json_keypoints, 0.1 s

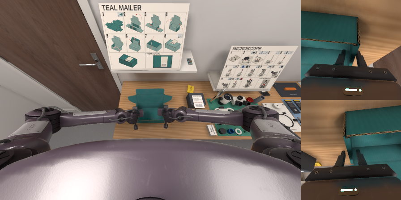R 451 -105 54, 57 1 -83, -1 100 0, 34. L 444 104 43, 55 0 -83, -2 100 -1, 34. Base. Head 0 60. Camera 126 0 770, 50 0 -87, 0 -100 0
{"right": {"points": [383.5, -106.2, 153.1, 451.7, -132.5, 54.2, 450.9, -78.1, 54.1]}, "left": {"points": [377.6, 102.9, 142.8, 443.3, 130.3, 42.5, 444.4, 76.7, 42.9]}, "base": [0.0, 0.0, 0.000], "head": [-0.002, 1.046]}

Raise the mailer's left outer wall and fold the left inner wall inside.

{"right": {"points": [381.5, -120.4, 206.6, 447.0, -152.6, 105.7, 446.1, -86.2, 105.8]}, "left": {"points": [368.8, 118.6, 196.4, 434.4, 145.1, 95.8, 435.4, 91.5, 96.6]}, "base": [0.1, 0.0, 0.000], "head": [-0.003, 1.046]}
